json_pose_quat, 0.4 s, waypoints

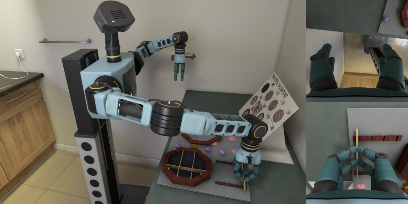R 607 -235 33, 0 0 -100, -100 10 0, 0, tips 19 -6 130, 19 7 130, -19 7 131, -19 -7 131. L 319 360 221, 0 0 -100, 0 -100 0, 112, tips 19 66 131, 19 -66 131, -19 -66 131, -19 66 131. Base. Camera 403 -894 662, -18 88 -44, 98 18 -4
{"right": {"position": [0.607, -0.235, 0.033], "rotation": [0.000, 0.673, -0.740, 0.002], "gripper": 0.000, "thumb": [0.019, -0.006, 0.130], "index": [0.019, 0.007, 0.130], "middle": [-0.019, 0.007, 0.131], "ring": [-0.019, -0.007, 0.131]}, "left": {"position": [0.319, 0.360, 0.221], "rotation": [0.000, -1.000, 0.000, 0.001], "gripper": 0.112, "thumb": [0.019, 0.066, 0.131], "index": [0.019, -0.066, 0.131], "middle": [-0.019, -0.066, 0.131], "ring": [-0.019, 0.066, 0.131]}, "base": [0.000, 0.000, 0.000]}

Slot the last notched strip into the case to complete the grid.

{"right": {"position": [0.581, -0.227, 0.068], "rotation": [0.002, 0.746, -0.666, 0.001], "thumb": [0.019, 0.004, 0.125], "index": [0.019, -0.010, 0.121], "middle": [-0.019, -0.010, 0.121], "ring": [-0.019, 0.010, 0.122]}, "left": {"position": [0.319, 0.361, 0.221], "rotation": [0.001, -1.000, 0.000, 0.001]}}
